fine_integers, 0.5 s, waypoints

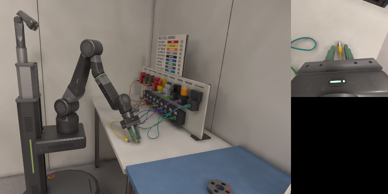R 416 -413 844, 26 -49 -83, -88 -48 1, 30. Base. Camera 71 -1287 1328, 39 89 -25, 92 -38 7
41576,-41268,84408,23641,-14003,7122,3020,0,0,0

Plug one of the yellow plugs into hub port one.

41626,-41170,83717,23656,-14036,7176,20,9,4,-1
